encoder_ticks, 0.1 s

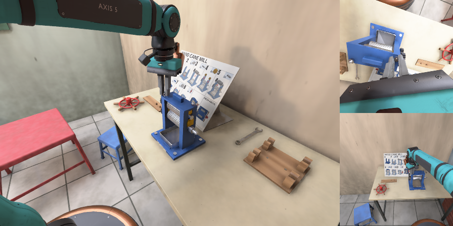R joints 3 -10 110 0 80 -12, 547 -27 202, 0 1 -100, -15 99 1, 12. Camera 134 -351 448, 68 50 -54, 58 -81 -1
2086,1929,3298,2053,2963,1914,12

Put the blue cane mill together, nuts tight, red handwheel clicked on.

2083,1927,3300,2046,2962,2290,0
